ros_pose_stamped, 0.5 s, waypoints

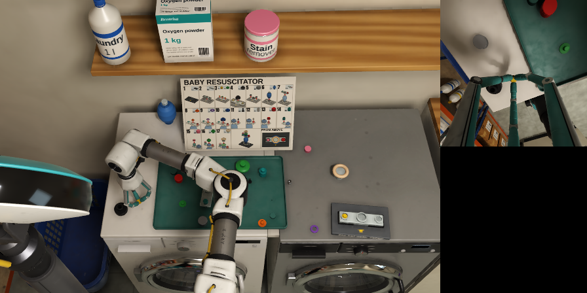R 531 86 56, 0 0 -100, -80 -59 0, 7, tips 0 -9 199, 8 4 199, -11 6 199. Base. Camera -200 -289 1564, 54 5 -84, 3 -100 -4
pose: {position: {x: 0.5306, y: 0.0856, z: 0.0562}, orientation: {x: -0.893, y: 0.451, z: -0.001, w: 0.001}}
gripper: {position: 0.0072}
thumb: {thumb_x: 0.0000, thumb_y: -0.0091, thumb_z: 0.1988}
index: {index_x: 0.0076, index_y: 0.0042, index_z: 0.1991}
middle: {middle_x: -0.0106, middle_y: 0.0060, middle_z: 0.1992}
base: {forward: 0.0000, left: 0.0000, turn_left: 0.000}

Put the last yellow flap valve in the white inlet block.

pose: {position: {x: 0.5176, y: -0.1103, z: 0.0802}, orientation: {x: -0.893, y: 0.451, z: 0.000, w: -0.001}}
gripper: {position: 0.0000}
thumb: {thumb_x: 0.0000, thumb_y: -0.0019, thumb_z: 0.1961}
index: {index_x: -0.0023, index_y: -0.0012, index_z: 0.1946}
middle: {middle_x: -0.0004, middle_y: -0.0006, middle_z: 0.1952}
